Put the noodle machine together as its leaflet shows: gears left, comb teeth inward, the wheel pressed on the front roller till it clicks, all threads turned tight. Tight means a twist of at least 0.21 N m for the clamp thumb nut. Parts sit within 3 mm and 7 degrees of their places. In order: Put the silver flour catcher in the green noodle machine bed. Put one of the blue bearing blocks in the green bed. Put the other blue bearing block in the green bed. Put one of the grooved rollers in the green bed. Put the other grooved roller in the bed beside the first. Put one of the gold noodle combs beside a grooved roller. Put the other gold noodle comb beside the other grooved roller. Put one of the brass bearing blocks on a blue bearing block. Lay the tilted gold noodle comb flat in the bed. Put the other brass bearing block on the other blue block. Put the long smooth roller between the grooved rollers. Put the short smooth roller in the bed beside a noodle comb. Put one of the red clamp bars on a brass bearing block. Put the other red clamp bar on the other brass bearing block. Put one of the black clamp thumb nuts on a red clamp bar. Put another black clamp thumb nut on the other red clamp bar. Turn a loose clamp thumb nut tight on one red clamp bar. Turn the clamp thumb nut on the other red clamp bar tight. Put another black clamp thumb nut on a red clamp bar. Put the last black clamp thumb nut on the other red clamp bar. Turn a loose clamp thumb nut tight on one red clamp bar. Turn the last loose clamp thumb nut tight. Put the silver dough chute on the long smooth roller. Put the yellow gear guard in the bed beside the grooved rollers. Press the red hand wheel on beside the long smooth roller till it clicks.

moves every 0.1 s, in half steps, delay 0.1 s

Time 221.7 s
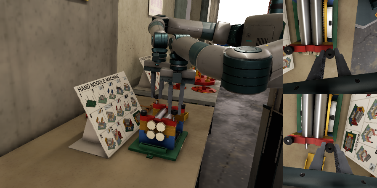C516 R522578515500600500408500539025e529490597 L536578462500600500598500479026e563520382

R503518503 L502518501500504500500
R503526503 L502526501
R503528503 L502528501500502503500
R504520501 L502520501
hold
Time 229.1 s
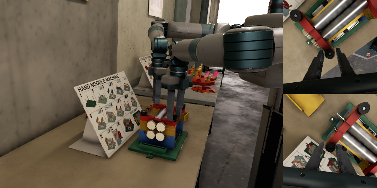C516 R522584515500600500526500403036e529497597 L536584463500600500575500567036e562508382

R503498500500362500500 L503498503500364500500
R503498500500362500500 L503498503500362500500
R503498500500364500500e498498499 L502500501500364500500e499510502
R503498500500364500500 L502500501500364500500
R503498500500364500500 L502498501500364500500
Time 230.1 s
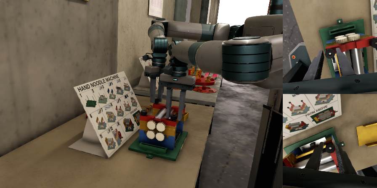C516 R522584515500600500573500568036e529495597 L536584463500600500406500535036e562514382

R503500503500364500500 L502500501500364500500
R502498501500364500500e500500497 L500498500500364500500
R503498500500362500500 L500498500500364500500e502514501
R503498500500362500500 L501498498500362500500
R502498501500364500500 L501498498499362502500
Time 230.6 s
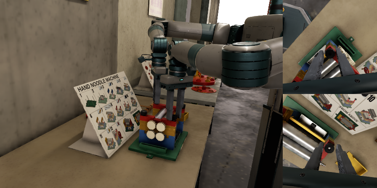C516 R522584515500600499478501598036e529495597 L536584463501600500421501438036e562517382

R502498501502364501500 L503498500499364502500
R502498501502366501500e498498493 L503498500499364502500e502514501
R503498500500396500500 L503498500500362500500
R503498500500440500500 L501498498500360500500
L501498498500358500500
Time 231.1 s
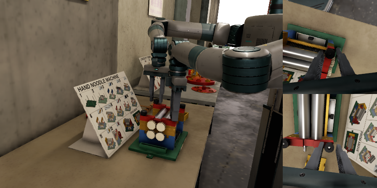C516 R522584515500600500407500536036e529494597 L536584463500600500514500401036e563520382

L503498500500356500500e502516504
L503498500500356500500
L503498500500358500500
L503498500500392500500
L502500501500438500500
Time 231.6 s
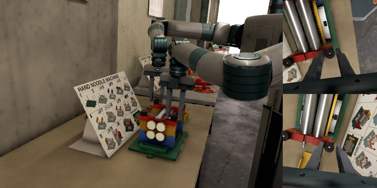C516 R522583515500600500403500526036e529494597 L536584462500600500594500465036e564524382

hold
hold
L503498500
R502498501500500500464 L503498500500500500464
L503498500500504500500
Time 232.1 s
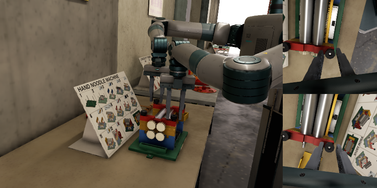C516 R522584515500600500404500526036e529494597 L536584463500600501600500492036e564525383

L503498500500510500500
L503498500499544502500
L502498501499586502500
L502498501500622500500e494478500
L502498501500638500500
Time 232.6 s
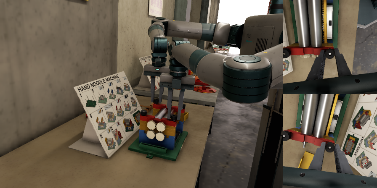C516 R522584515501600500403501526026e529494597 L536584463500600500595500469027e564524383

R499498502500504500500 L502498501500642500500
R499498502500510500500 L502498501500644500500
R499498502500542500500 L502498501500642500500
R499498502500584500500 L503498503500640500500
R499498502502616501500e500500497 L503498503500638500500e497480497
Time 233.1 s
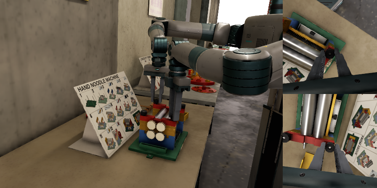C516 R522584515501600500406501534026e529494597 L536584463500600500520500402027e563520382

R497498500502632501500 L503498503500636500500
R497498500502636501500 L504498501500636500500
R497498500499638502500e500502497 L504498501500636500500
R497498500500640503500 L504498501500638500500
R497498500500640503500 L504498501500638500500
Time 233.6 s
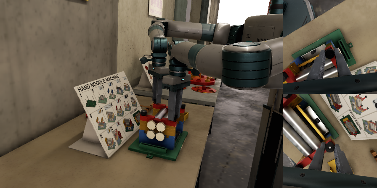C516 R523584515501600500471500596026e529495597 L536584463500600500426500433027e562516382

R497498500502638501500 L504498501500636500500
R497498500500638503500e500502503 L504498501500636500500
R499498502500638503500 L504498501500636500500
R499498502500638503500 L504498501500638500500e497480500
R499498502500638500500 L504498501500636500500
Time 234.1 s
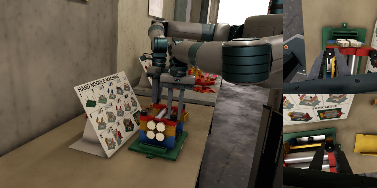C516 R523584515501600500568500573026e529495597 L536584463500600500404500529027e562514382

R499498502500638500500e500498500 L503498500500636500500
R499498502500640500500 L503498500500636500500
R499498502502640501500 L503498500500638500500
R499498502502638501500 L503498500500638500500
R499498502502638501500 L503498500500636500500
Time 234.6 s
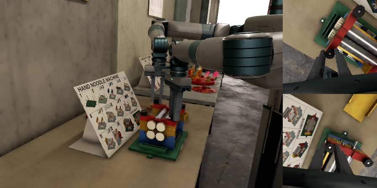C516 R522584515500600499598500479026e529495597 L536584463500600500476500597027e562511382

R499498502500638500500e498502499 L503498500500636500500e497486503
R499498502500638500500 L503498500500636500500
R499498502502638501500 L503498500500636500500
R499498502502638501500 L503498500500604500500
R499498502502638501500e498504496 L503498500500560500500
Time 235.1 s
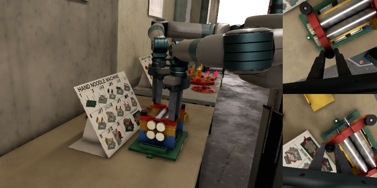C516 R522584515500600500532500405026e529496597 L536584463500600500571500570027e562508382

R499498502502640501500
R499498502502640501500
R499498502502638501500e500502503
R502498501500638503500
R503498500499616502500
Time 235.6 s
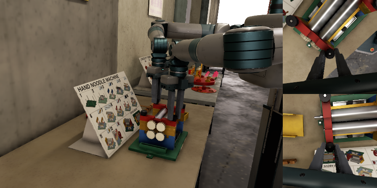C516 R522584515500600501435501424025e529497597 L536584463500600500587500549027e562508382

R501498498500574500500
hold
hold
hold
hold
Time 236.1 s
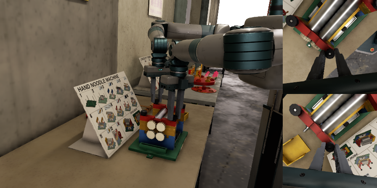C516 R522584515500600501405501468025e529498598 L536584463500600500587500549027e562508382

R503498500
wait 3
R501498498500496500511 L503498500500500500510
R500498497500484500500 L503498500500500500509
R500498497500446500500
R500498500499406502500
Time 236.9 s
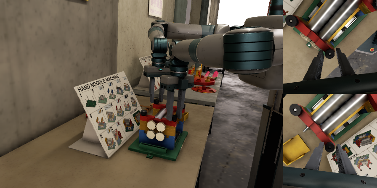C516 R522584515501600501406501465036e529498597 L536584463500600500587500549036e562508382

R502498501499378502500e500500497
R502498501500368500500
R503498500500364500500 L502498501500496500500
R503498500500362500500e500498497 L503498500500490500500
R503498500499362502500 L503498500500460500500
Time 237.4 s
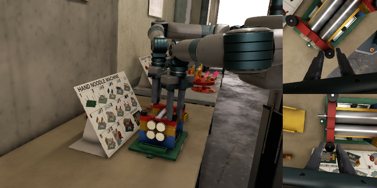C516 R522584515500600501464501407036e529498597 L536584463500600500587500550036e562508382

R502498501499364502500 L503498500500418500500
R503498500500364500500e498498496 L502496501500384500500
R503498500500364500500 L503498503500368500500
R503498500500364500500 L502498501500364500500
R503500500500364500500e500500503 L503502500500364500500
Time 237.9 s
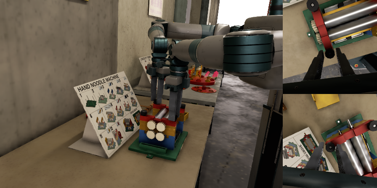C516 R522583515500600500562500422036e529497597 L536584463500600500543500590036e562509382

R502500501500364500500 L502498501500364500500e499508502
R503498500500362500500 L503498503500364500500
R503498500500362500500 L503496503500362500500
R503498500500364500500e498500496 L502498501500362500500
R502498501500364500500 L502498501500364500500
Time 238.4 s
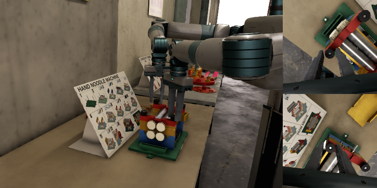C516 R522584515500600500599500513036e529497598 L537584463500600500444500583036e562512382

R502498501500364500500 L503500500500364500500
R503500500500364500500e500498500 L503500500500364500500
R503498500500364500500 L502498501500364500500
R503498500500364500500 L500498500500364500500e501512498
R502496501500362500500 L500498500500364500500
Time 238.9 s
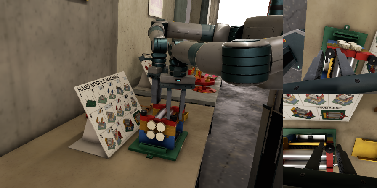C516 R522584515500600500540500592036e529496598 L537584463500600500400500495036e562515382

R502498501500362500500 L500498500500362500500
R502498501500364500500e498500493 L503500500500362500500
R502498501500364500500 L503498500499364502500
R502498501500364500500 L503498500499364502500
R503500500500364500500 L500498500500364500500
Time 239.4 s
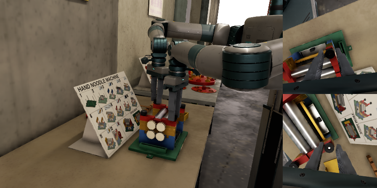C516 R522584515501600500441500581036e529496597 L536584463501600500454500411036e562518382

R503498500500396500500e498498496 L500498500500362500500e502516501
R503498500500440500500 L501498498500360500500
L503498500500360500500
L503498500500360500500
L503498500500360500500e502512501
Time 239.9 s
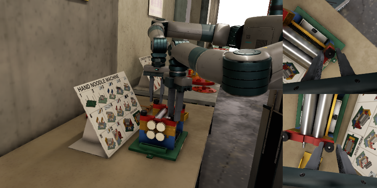C516 R522584515501600500404501526036e529495597 L536584463500600501553500415036e563522382

L503500500498360499500
L503500500498388499500
L503498500500434500500
hold
hold
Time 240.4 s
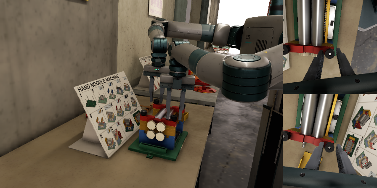C516 R522584515501600500404501526036e529495597 L536584463500600500599500489036e563524383

hold
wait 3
L503500503
hold
hold
L502498501
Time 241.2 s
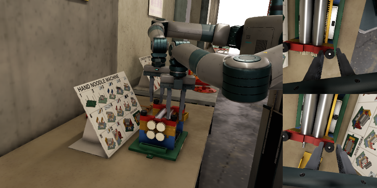C516 R522584515501600500404501526036e529495597 L536584463500600501600500492036e564524382

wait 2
R500498500499500502464 L503498500500504500464
L503498500500514500500
L502498501500552500500
R499498502 L502498501499594502500
L502498501499626502500
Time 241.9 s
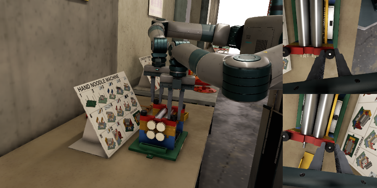C516 R522584515501600500404501526026e529496597 L536584463500600501597500474026e563524383

R499498502502502501500 L502498501500638500500
R499498502502504501500 L502498501500642500500e497480497
R499498502502514501500 L502498501500644500500
R499498502500550500500 L502498501500642500500
R499498502500590500500 L500498503500640500500
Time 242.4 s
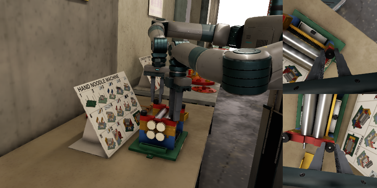C516 R522584515501600501405501531026e529496597 L536584463500600500526500404026e563521382

R499498502500622500500e500502500 L502498504500638500500
R499498502502634501500 L502498504500636500500
R499498502502638501500 L502498504500636500500e496484502
R499498502502638501500 L502498504500636500500
R499498502499638502500 L502498504500638500500
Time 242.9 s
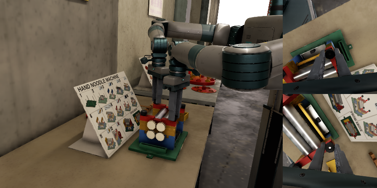C516 R522584515501600500466500594026e529496597 L536584463500600500430500428026e562518382

R499498502500638503500e500502503 L503498505500638500500
R499498502502638501500 L503498505500638500500
R499498502502638501500 L505498504501636498500e497482500
R499498502502638501500 L505498504501636498500
R499498502500638503500e500500500 L505498504501636498500
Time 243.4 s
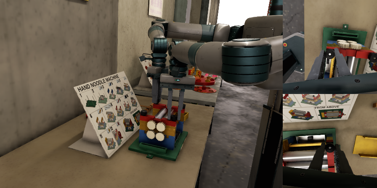C516 R522584515501600500563500577026e529497598 L536584463500600499403500523026e562514382

R499498502502638501500 L505498504501638498500
R499498502502640501500 L505498504501638498500
R499498502500640500500e498500496 L505498504501638498500e497488503
R499498502500638500500 L506498502500636500500
R499498502500638500500 L506498502500636500500
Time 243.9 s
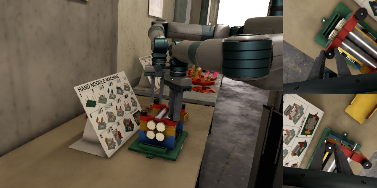C516 R522584515500600500599500484026e529497598 L536584463499600500470500596026e561512382

R499498502502638501500 L504498501500636500500
R499498502502638501500e498504499 L504498501498638499500
R499498502502638501500 L504498501498638499500
R499498502502638501500 L504498501498632499500
R499498502502638501500e498504496 L504498501500596500500
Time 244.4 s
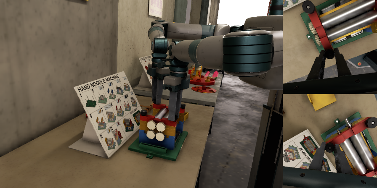C516 R522584515500600500538500407026e529497598 L536584463500600500567500574026e561509382

R499498502502638501500
R499498502502640501500e498500496 L504498501500518500500
R499498502502640501500
R499498502502638501500
R499498502502638501500e498502493
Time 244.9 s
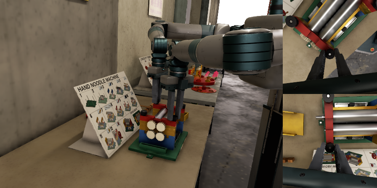C516 R522584515501600500439500421026e529498598 L536584463500600500587500549026e561509382

R499498502502610501500
R499498502502566501500
hold
hold
hold
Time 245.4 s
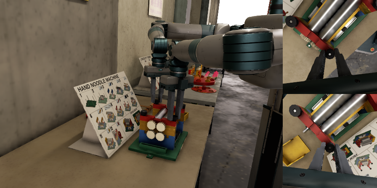C516 R522584515500600500405500468026e529498598 L536584463500600500587500549026e561508382

R502498501500500500500
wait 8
R502498501500496500510 L503498500500498500510
R499498502502484501500
R499498502502446501500
R500498500502406501500 L503498500
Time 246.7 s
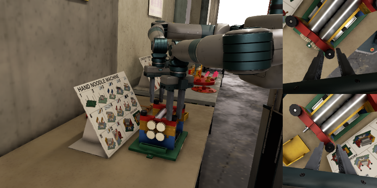C516 R522584515500600500406500465036e529498598 L536584463500600500587500549036e561508382

R500498500500378500500e500498500
R503498500500368500500
R503498500500364500500 L503498500500496500500
R503498500500364500500e498496496 L502498501500492500500
R503498500500362500500 L502498501500460500500
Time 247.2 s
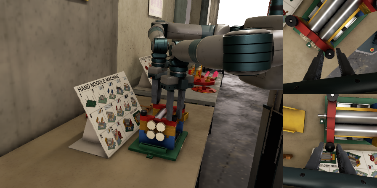C516 R522584515500600500464500407036e529498598 L536584463500600500587500550036e562509382

R503498500500364500500 L502498501500418500500
R503502500500364500500 L504500501500384500500
R500500500500364500500e500498497 L503498500500368500500
R500498500500362500500 L503498500500364500500
R503496500500362500500 L504500501500362500500e500514500
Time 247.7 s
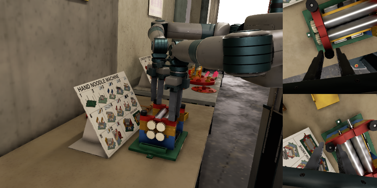C516 R522584515500600500561500421036e529497597 L536584463500600500543500590036e562510382

R504496501500364500500 L503498503500364500500
R504498501498364499500e500496497 L503498503500364500500
R502498501498364499500 L502498501500364500500
R500498500500364500500 L502498501500362500500
R503498500500364500500 L502498501500364500500
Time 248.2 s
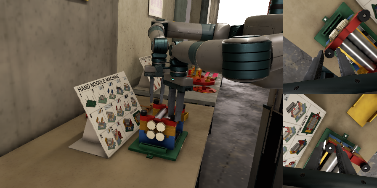C516 R522584515500600500599500513036e529496597 L537584463500600500445500583036e562513382

R503498500500364500500e498500496 L502498501500364500500e499514504
R503498500500364500500 L500498500500364500500
R503498500500364500500 L500498500500362500500
R503498500500362500500e498498493 L502498501500364500500
R502498501500362500500 L502500501500364500500
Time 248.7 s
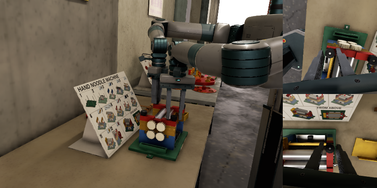C516 R522584515500600500540500592036e529496597 L536584463501600500400500495036e562516383

R502498501500364500500 L503500500500364500500
R502500501500364500500 L501498498499362502500e503512497
R502500501500364500500e498498493 L501498498499364502500
R502498501500364500500 L502498501500364500500
R503496500500364500500 L502498501500364500500
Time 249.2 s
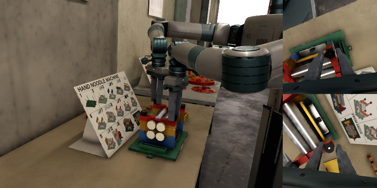C516 R522584515501600500442500581036e529496597 L536584463500600500453500411036e562519383

R503498500500396500500 L503498500500362500500
R503498500500440500500 L501498498500360500500
L503498500500358500500
L501498498499356502500
L503500500500356500500e502516501
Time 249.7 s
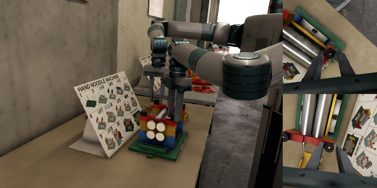C516 R522584515501600500404501527036e528495597 L536584463500600501553500416036e564524383

L503500500500358500500
L503498500500392500500
L503496500498438499500
hold
hold
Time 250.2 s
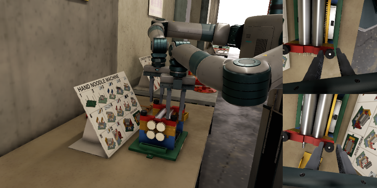C516 R522584515501600500404501527036e529495597 L536584463500600500599500489036e564527383

hold
hold
hold
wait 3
R503498500500500500464 L502500501500504500464
L502500501500516500500
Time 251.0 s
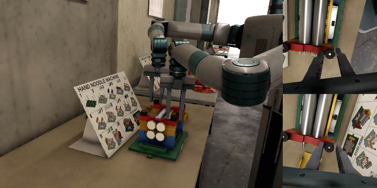C516 R522584515501600500404501527036e529495597 L536584463500600500600500492034e564527383

L502500501500556500500
L502500501500598500500
L502500501500628500500
L502500501502640501500
R500498500499504502500 L502500501502642501500
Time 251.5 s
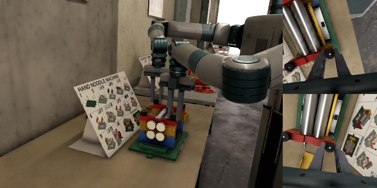C516 R522584515501600500404501527027e529496597 L536584463500600500578500438025e563525383

R500498500499516502500e500494497 L502500501500644500500e496478499
R500498500500554503500 L500500503500642500500
R500498500502594501500 L500500503500640500500
R500498500502624501500 L502500504500636500500
R500498500500634500500e500500500 L502500504500636500500
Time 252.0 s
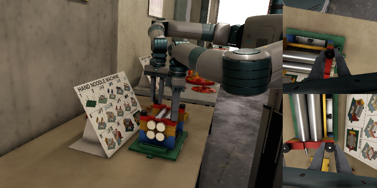C516 R522584515501600500420500559027e529495597 L536584463500600500483500402025e563521383

R500498500499638502500 L502500504501636498500
R500498500500638503500 L502500504501638498500
R500498500502638501500 L502500504501636498500e496482502
R500498500502638501500 L503500505501636498500
R500498500500638500500 L503500505501636498500
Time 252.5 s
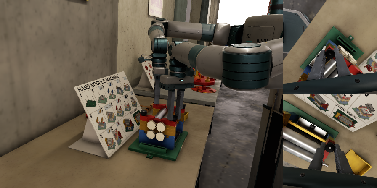C516 R523584515501600500509500600027e529495597 L536584463500600499407500464025e562518382

R500498500500638500500e500500500 L503500505501638498500
R500498500500638500500 L505500504501638498500
R500498500500638500500 L505500504500638500500
R499498502502638501500 L505500504500636500500e496484505
R499498502502638501500 L505500504500636500500
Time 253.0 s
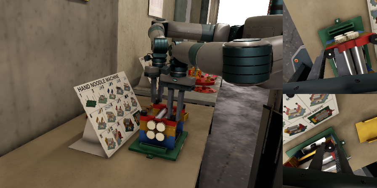C516 R522584515500600499590500543027e529496598 L536584463500600500421500562025e562514382

R499498502500638500500 L505500504500636500500
R499498502500638500500e500504500 L506500502498638499500
R499498502500638500500 L506500502498638499500
R499498502500638500500 L506500502498638499500e497486500
R500498503500638500500 L504500501498636499500
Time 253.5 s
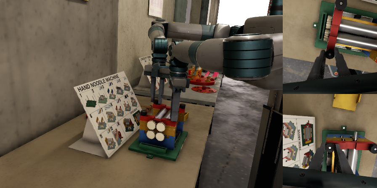C516 R522584515500600500583500444027e529497598 L536584463500600500513500599025e562512382

R500498503500638500500 L504500501500636500500
R500498503500638500500 L504500501499628502500
R500498503500638500500e500504500 L504500501499592502500
R502498501500638500500
R502498501502638501500
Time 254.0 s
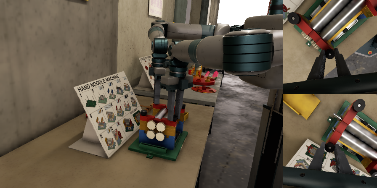C516 R522584515500600500495500400027e529498598 L536585463500600500585500553025e561509382

R502498501502638501500
R502498501500638500500e498504493
R502498501500636500500
R502498501500604500500
R502498501500560500500
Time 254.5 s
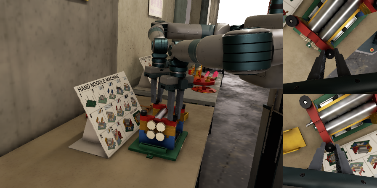C516 R522584515500600500412500452027e529498598 L536585463500600500587500550025e561508382

hold
hold
hold
L503498500500500500500
hold
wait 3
